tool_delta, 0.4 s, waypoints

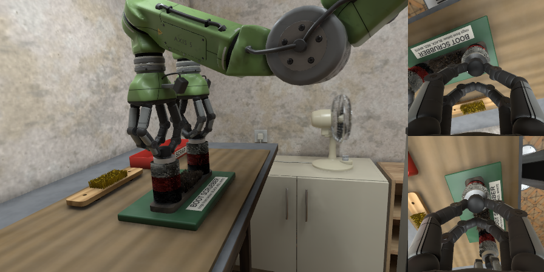R -36 121 695, 0 100 0, 86 0 -52, 21, tips 18 -18 146, 18 19 146, -18 6 142, -18 -5 142. L -102 120 552, 0 100 1, -65 0 -76, 21, tips 19 18 146, 18 -19 146, -18 -5 141, -18 5 141. Base. Camera 267, -1 18 98, 100 6 0

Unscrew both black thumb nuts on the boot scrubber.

R507514499500500393485t501520491i501471486m500487493r500514492 L508514498499500393485t500474487i500537479m500521488r500479487 B500500500
